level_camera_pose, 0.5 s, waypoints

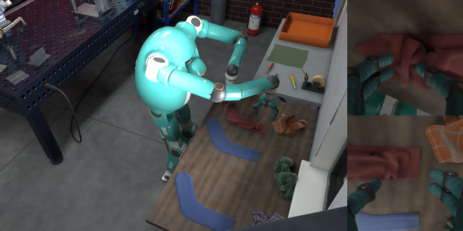R 456 1190 1191, 0 100 0, 90 -1 -44, 69, tips 0 -44 146, 12 42 147, -12 43 147. L 292 1264 1409, 0 100 0, 5 0 -100, 31, tips 0 24 145, 12 -24 147, -12 -24 147. Base. Camera 2078, -3 70 71, 100 4 0
R614798548500600500590499456069t500500500i500500500m500500500 L573816602500600500505500400031t500500500i500500500m500500500 B500500500

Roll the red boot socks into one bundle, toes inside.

R614798548500600500590499456070t500499500 L573818602500600500505500400033t500502500
